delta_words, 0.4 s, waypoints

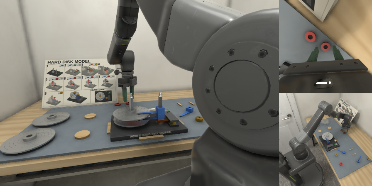R -67 219 758, 0 100 0, 57 0 82, 48. Base. Camera 261, -1 24 97, 100 3 0

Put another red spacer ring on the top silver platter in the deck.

R right 2 down 20 tipaway 0 B500500500
